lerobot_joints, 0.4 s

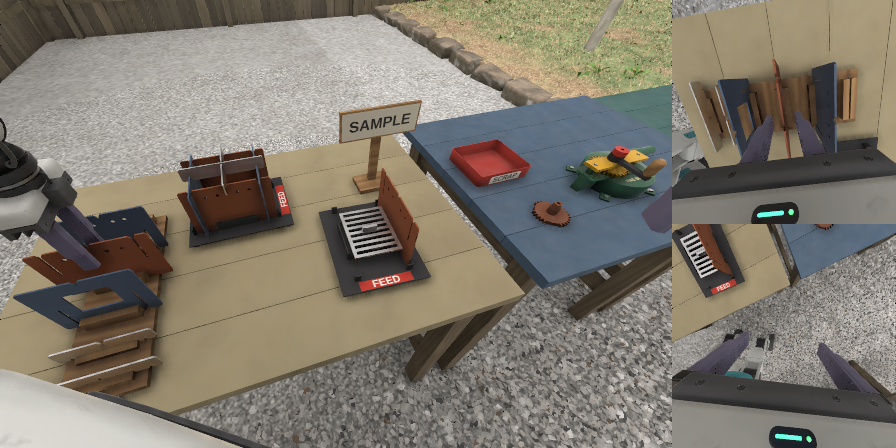R joints -22 134 41 104 -49 90 -142, 394 -286 1170, 0 0 -100, 0 -100 0, 128. L joints 97 96 -102 101 -92 85 -52, 336 544 920, -1 0 -100, 84 54 0, 40. Torso joints 386. Head 15 48. Camera 146 21 1354, 65 17 -74, 26 -97 0
{"right_j1.pos": -21.6, "right_j2.pos": 133.7, "right_j3.pos": 40.9, "right_j4.pos": 103.6, "right_j5.pos": -48.6, "right_j6.pos": 90.4, "right_j7.pos": -142.4, "right_grip.pos": 100, "left_j1.pos": 96.7, "left_j2.pos": 95.9, "left_j3.pos": -101.8, "left_j4.pos": 101.1, "left_j5.pos": -91.8, "left_j6.pos": 85.4, "left_j7.pos": -51.9, "left_grip.pos": 31, "t1.pos": 386.3, "pan.pos": 15.0, "tilt.pos": 47.9}

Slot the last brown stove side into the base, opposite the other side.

{"right_j1.pos": -21.6, "right_j2.pos": 133.7, "right_j3.pos": 40.9, "right_j4.pos": 103.5, "right_j5.pos": -48.6, "right_j6.pos": 90.4, "right_j7.pos": -142.4, "right_grip.pos": 100, "left_j1.pos": 102.2, "left_j2.pos": 95.9, "left_j3.pos": -110.4, "left_j4.pos": 100.8, "left_j5.pos": -92.9, "left_j6.pos": 82.3, "left_j7.pos": -51.8, "left_grip.pos": 31, "t1.pos": 385.9, "pan.pos": 15.0, "tilt.pos": 47.9}
